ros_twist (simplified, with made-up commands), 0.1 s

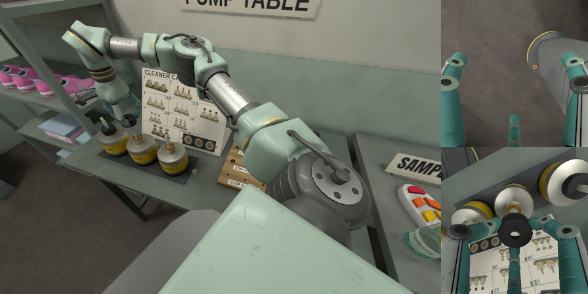R 632 -203 199, 0 0 -100, 85 -53 0, 44, tips 0 -30 146, 27 16 146, -25 15 146. L 301 384 188, 0 0 -100, 33 -95 0, 142, tips 0 82 147, 71 -41 147, -71 -41 147. Base. Head -50 48. Camera 77 -59 565, 43 -52 -74, -77 -64 0

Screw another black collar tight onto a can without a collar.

right_twist: {linear: {x: -0.007, y: -0.006, z: -0.041}, angular: {x: 0.00, y: 0.00, z: 0.00}}
right_gripper: {position: 0.029}
right_thumb: {thumb_x: 0.000, thumb_y: 0.020, thumb_z: -0.010}
right_index: {index_x: -0.010, index_y: -0.010, index_z: -0.020}
right_middle: {middle_x: 0.010, middle_y: 0.000, middle_z: -0.020}
left_twist: {linear: {x: 0.000, y: 0.000, z: 0.000}, angular: {x: 0.00, y: 0.00, z: 0.00}}
left_gripper: {position: 0.142}
left_thumb: {thumb_x: 0.000, thumb_y: 0.000, thumb_z: 0.000}
left_index: {index_x: 0.000, index_y: 0.000, index_z: 0.000}
left_middle: {middle_x: 0.000, middle_y: 0.000, middle_z: 0.000}
cmd_vel: {linear: {x: 0.000, y: 0.000}, angular: {z: 0.00}}
head: {pan: 0.00, tilt: 0.00}
